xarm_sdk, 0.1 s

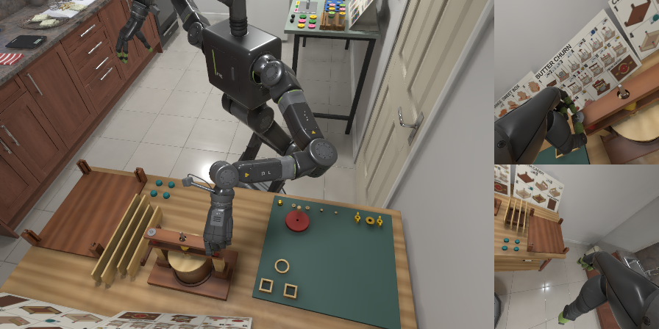R 272 -317 437, 0 0 -100, 100 0 0, 96, tips 15 -12 123, 21 106 124, 4 106 125, -13 107 122, -28 104 102. L 508 464 225, 4 1 -100, -79 -61 -4, 11, tips 18 -28 106, 18 -63 108, 6 -45 64, -10 -42 57, -22 -41 52. Base. Camera 696 861 1042, -42 -52 -74, -74 67 -4
right.set_servo_cartesian([271.8, -317.4, 437.0, -179.9, -0.1, 90.0])
right.set_gripper_position(850)
right.move_thumb(14.9, -12.0, 123.1)
right.move_index(21.1, 105.6, 124.2)
right.move_middle(4.0, 106.3, 125.3)
right.move_ring(-12.5, 106.7, 121.6)
right.move_little(-28.2, 104.4, 102.2)
left.set_servo_cartesian([507.7, 464.1, 224.8, -177.9, -0.7, -52.2])
left.set_gripper_position(100)
left.move_thumb(18.1, -27.7, 106.4)
left.move_index(17.7, -63.1, 108.3)
left.move_middle(6.1, -44.8, 64.1)
left.move_ring(-9.7, -41.9, 57.3)
left.move_little(-21.7, -41.2, 52.3)
base.move(0.0, 0.0, 0.0)

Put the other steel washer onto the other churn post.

right.set_servo_cartesian([271.6, -317.3, 437.1, -180.0, -0.1, 90.0])
left.set_servo_cartesian([507.6, 464.5, 221.5, -177.9, -0.7, -52.2])
left.set_gripper_position(62)
left.move_thumb(17.8, -29.5, 104.9)
left.move_index(19.0, -58.9, 106.1)
left.move_middle(6.1, -44.8, 64.0)
left.move_ring(-9.8, -42.0, 57.1)
left.move_little(-21.4, -41.2, 52.3)
base.move(-0.1, 0.1, 0.0)
